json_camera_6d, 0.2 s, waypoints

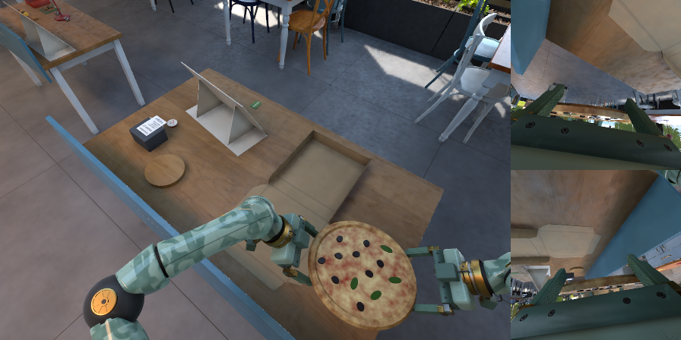R 350 258 617, -69 30 66, -23 78 -59, 110. L 140 213 644, 67 56 48, 24 -78 58, 110. Base. Camera 924, 0 -60 -80
{"right": {"position": [0.350, 0.258, 0.617], "rotation": [0.689, 0.554, 0.466, -0.227, 0.776, -0.588], "gripper": 0.110}, "left": {"position": [0.140, 0.213, 0.644], "rotation": [-0.698, 0.273, 0.662, 0.239, -0.782, 0.575], "gripper": 0.110}, "base": [0.000, 0.000, 0.000]}

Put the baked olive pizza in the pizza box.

{"right": {"position": [0.348, 0.257, 0.617], "rotation": [0.690, 0.553, 0.467, -0.220, 0.775, -0.592], "gripper": 0.110}, "left": {"position": [0.141, 0.214, 0.643], "rotation": [-0.699, 0.276, 0.659, 0.234, -0.784, 0.576], "gripper": 0.110}, "base": [-0.005, -0.019, 0.011]}
